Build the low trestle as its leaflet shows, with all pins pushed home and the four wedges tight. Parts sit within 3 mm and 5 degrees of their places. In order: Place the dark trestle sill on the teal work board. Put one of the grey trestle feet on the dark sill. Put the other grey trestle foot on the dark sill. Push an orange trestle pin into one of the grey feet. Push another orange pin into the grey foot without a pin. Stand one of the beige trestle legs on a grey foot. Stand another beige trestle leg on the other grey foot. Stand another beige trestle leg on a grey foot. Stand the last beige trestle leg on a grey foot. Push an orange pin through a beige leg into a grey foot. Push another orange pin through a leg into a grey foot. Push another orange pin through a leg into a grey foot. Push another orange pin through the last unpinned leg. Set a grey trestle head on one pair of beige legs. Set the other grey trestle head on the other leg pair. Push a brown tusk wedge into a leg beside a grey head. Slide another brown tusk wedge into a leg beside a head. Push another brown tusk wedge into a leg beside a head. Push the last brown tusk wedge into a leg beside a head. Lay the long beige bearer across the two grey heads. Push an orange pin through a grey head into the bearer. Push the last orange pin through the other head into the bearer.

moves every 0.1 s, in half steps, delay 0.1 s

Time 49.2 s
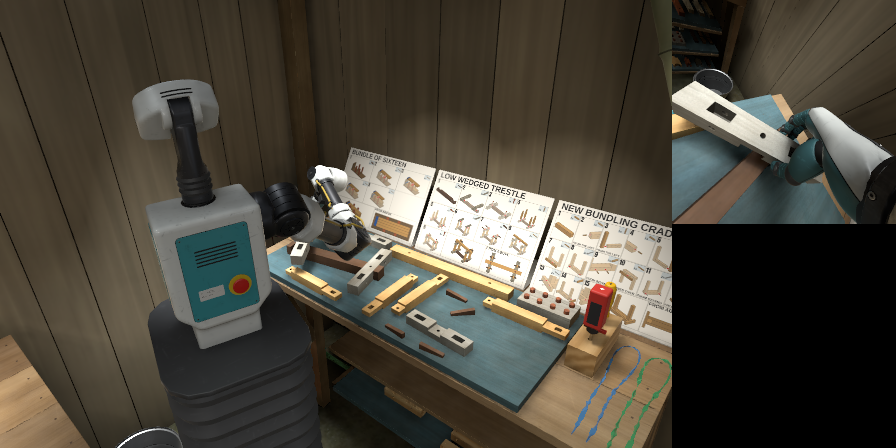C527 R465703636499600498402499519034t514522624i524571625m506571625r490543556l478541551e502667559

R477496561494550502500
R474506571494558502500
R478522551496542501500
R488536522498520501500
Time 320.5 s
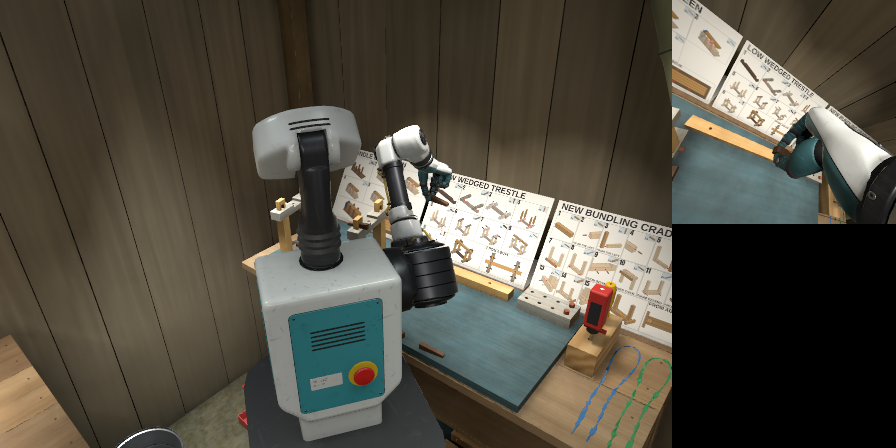C527 R563648585501600501576499565001t515534624i516556626m507545563r490542556l478541551e539652508

hold
hold
hold
hold
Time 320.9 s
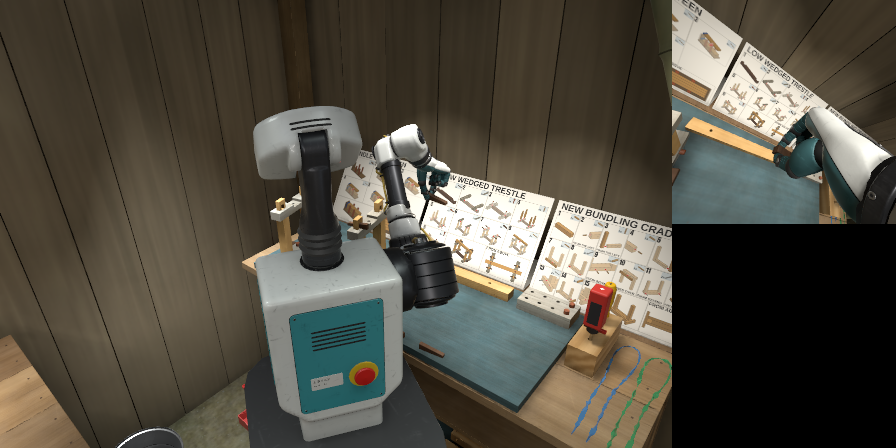C527 R563648585501600501576499565001t515534624i516556626m507545563r490542556l478541551e539652508

hold
R497498497
hold
hold
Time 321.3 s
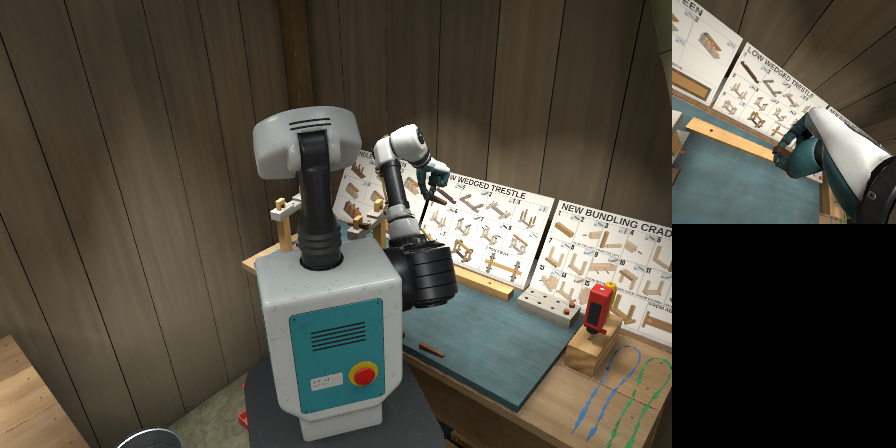C527 R563648585501600501576499565001t515534624i516556626m507545563r490542556l478541551e539652508

hold
Rt503515495i502486495m500500499r500501499l500501500 B502501502
B507503510
B515506521
R492498502500500500500 B523509532
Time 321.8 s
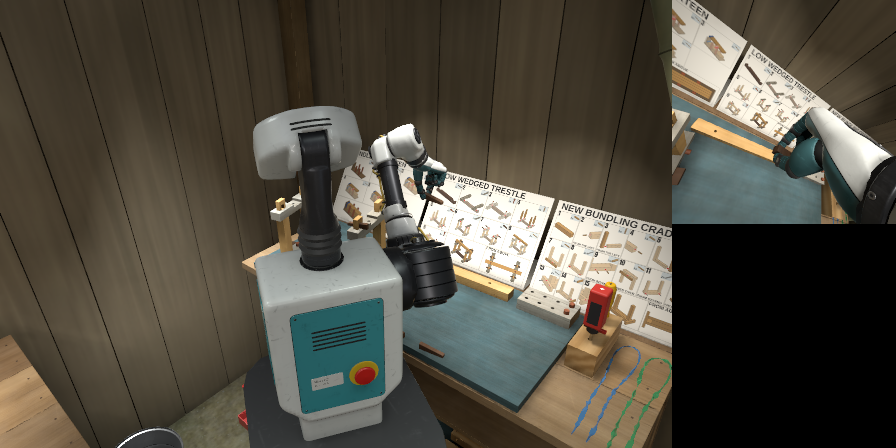C527 R556648588501600502574498567001t515534624i516556626m507545563r490543556l478542551e534652512

B530512541
B536514548
B540516554
B541517557
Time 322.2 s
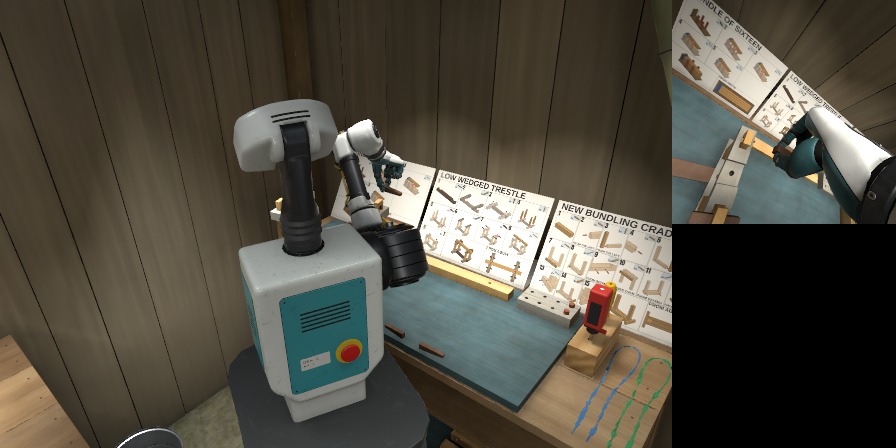C527 R521648609500600501564499577001t515534624i516556626m507545562r490543556l478542551e511652529

B541518558
B541518557
B539517553
B534514547
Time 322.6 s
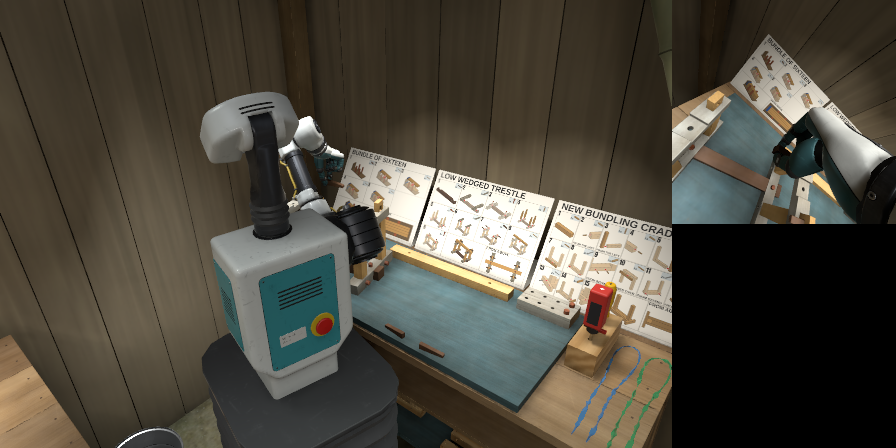C527 R477648626500600501550499586001t515534624i516556626m507545562r490543556l478542551e480652545

B529512540
B522509530
B514505519
B506502509
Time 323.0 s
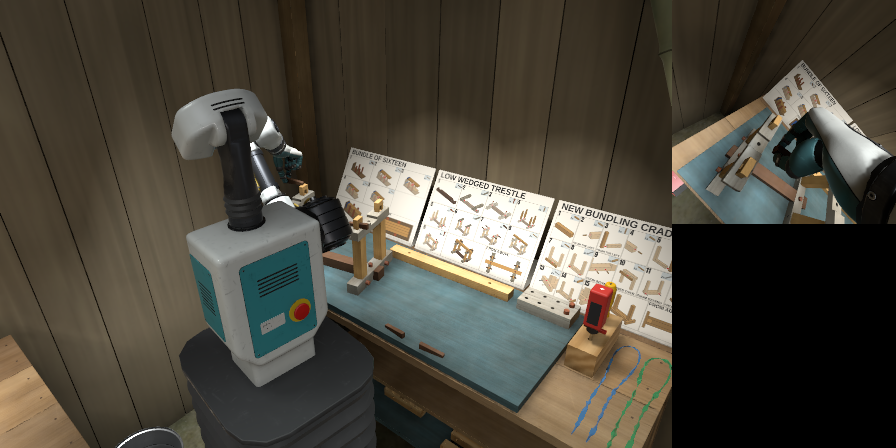C527 R450648632500600501542499591001t515534624i516556626m507545562r490543556l478542551e463652552

hold
hold
hold
hold
